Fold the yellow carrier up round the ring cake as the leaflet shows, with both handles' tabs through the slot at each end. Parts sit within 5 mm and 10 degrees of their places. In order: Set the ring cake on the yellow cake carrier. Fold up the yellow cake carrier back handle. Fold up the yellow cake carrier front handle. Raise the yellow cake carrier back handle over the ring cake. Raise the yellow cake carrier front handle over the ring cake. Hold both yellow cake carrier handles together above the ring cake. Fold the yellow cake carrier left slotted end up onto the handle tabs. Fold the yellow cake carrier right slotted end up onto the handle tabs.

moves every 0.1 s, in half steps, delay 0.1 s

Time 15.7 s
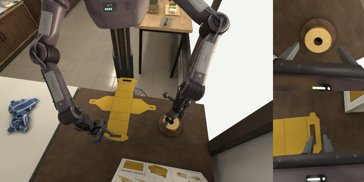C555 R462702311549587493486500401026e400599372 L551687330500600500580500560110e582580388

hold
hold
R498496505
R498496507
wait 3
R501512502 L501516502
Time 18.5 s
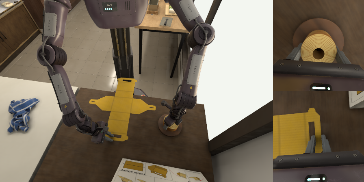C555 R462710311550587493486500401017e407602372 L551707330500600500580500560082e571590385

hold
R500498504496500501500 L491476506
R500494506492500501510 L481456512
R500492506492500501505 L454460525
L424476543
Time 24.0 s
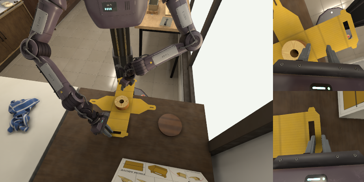C555 R462697314546583469486473405017e385601383 L479692395471595512556507583037e571606402

R503470514479500502500e474490515 L516510569513474521500
R502470516479498502500 L516512569511476522500
R503468518479498502500 L516516567511476522500
R503468518480500504500 L515520565513476521500
R504468520478500504500 L514524563513476521500
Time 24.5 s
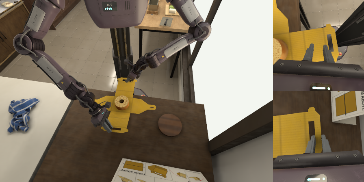C555 R462689317544577454487454412017e377598388 L483695414449585512533506594026e586604421

R504468522475500503500 L513526559510478520500
R505468528473500502500 L512522547508482516500
R505466530471500503500 L509514533506488510500
R505466535469500504500 L503506518502494506500
R506466536467500504500 L500502506
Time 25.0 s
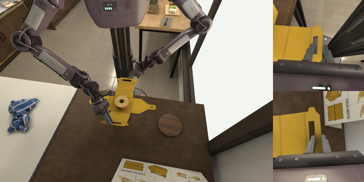C555 R464680324541565437490434425017e372598394 L486701428434575509514500599026e590602433

R505468539467500504500
R506468543467500504500
R507472545467500504500
R506476543469500504510
R502484527479502502509
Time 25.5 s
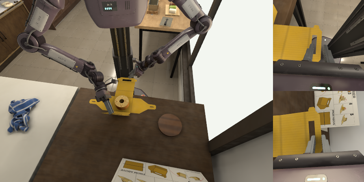C555 R465671335539545420493414449017e373603401 L487702428434574509514500599026e590602433

hold
hold
hold
hold
R500500500502500499500
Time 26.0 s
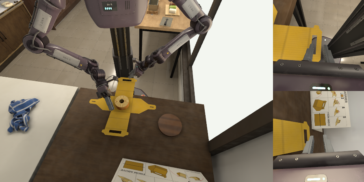C555 R465669338538538416494410457026e375605403 L487702428434574509514500599026e590602433

R499504492508500499500
R497510482516500498500e490482480
R494516474525500497500
R493520471530498495509
R492520475533498496500
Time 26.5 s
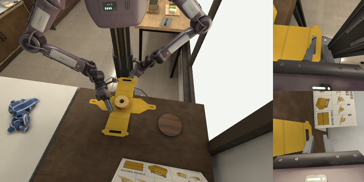C555 R465672334539547421492416447026e373602400 L487702428434574509514500599026e590602433

R493520481535500495517
R492516486535500495500
R491516488535500497512
R490516491535500497500
R492516490535500495507
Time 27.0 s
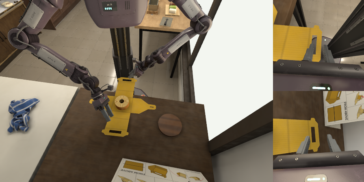C555 R463677328542568439489438423050e369595395 L487702428434574509514500599026e590602433

R494516490535498495500
R493516492535498495508
R493514492536500494500
R493514492536500494507
R493512492535500495500
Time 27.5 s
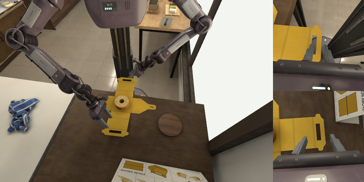C555 R461682324546582465486467407065e372594389 L487702428434574509514500599026e590602433

R493512492535500497508
R493512492535498497500
R493510492533498496507e543496455
R493510492533500496500
R493508492531500496503
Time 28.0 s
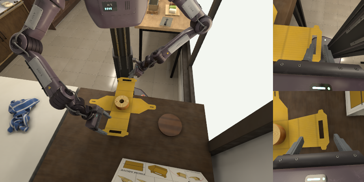C555 R459686321550586493486500401087e381594379 L487702428434574509514500599026e590602433

R496506495525500497500
R497504497516500498500
R498500501508500499500
R499498503
hold
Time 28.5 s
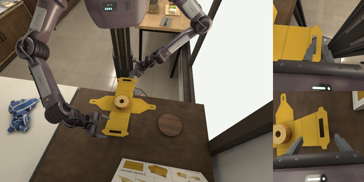C555 R458687319552585511486521403090e391593371 L487702428434574509514500599026e590602433

hold
hold
hold
R501500502 L498500501
L498500501
L498500501
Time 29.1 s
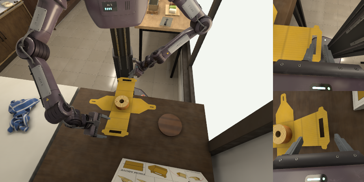C555 R458688319552585511486521403090e392593371 L486702428434574509514500599026e590602433

R501498502
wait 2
L500516504
L498530507
L498530505
L501524502
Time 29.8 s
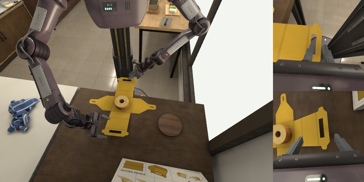C555 R458688319552585511486521403090e392593371 L486706429434574509514500599026e588604433

L501520502
L501516502
L501510502
hold
hold
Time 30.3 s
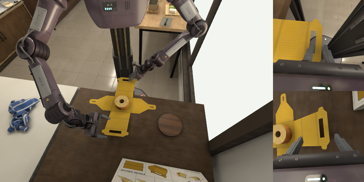C555 R458688319552585511486521403090e392593371 L486710429434574509514500599026e586606433

L498498501500500500483
hold
hold
L501500502
hold
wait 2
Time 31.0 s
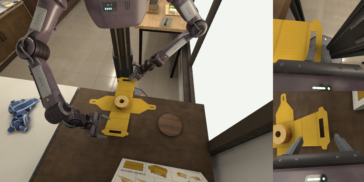C555 R458688319552585511486521403090e392593371 L486710429434574509514500599017e586606433

hold
L501488502508500499500
L500474500516500498500
L499462496523500498500
L498456494526500496500e507488467
L497452493529500497500
